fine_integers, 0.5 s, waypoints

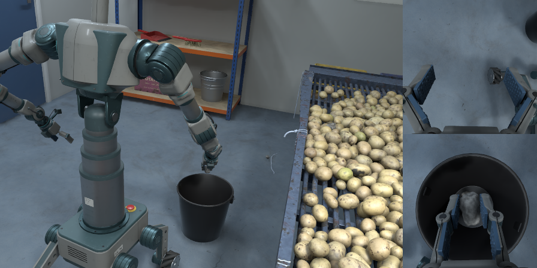R 585 -194 398, 50 30 -82, 51 -86 -1, 29. L 272 456 506, 55 -18 -82, -3 -98 19, 96. Base. Camera -922 -781 1363, 83 35 -43, 42 -90 7
58493,-19404,39766,-27460,-7459,-8717,2878,27159,45583,50641,28185,357,8502,9600,0,0,0

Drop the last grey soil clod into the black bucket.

58505,-19401,39772,-27462,-7463,-8717,5983,27165,45570,50653,28179,358,8504,9600,-1,3,2
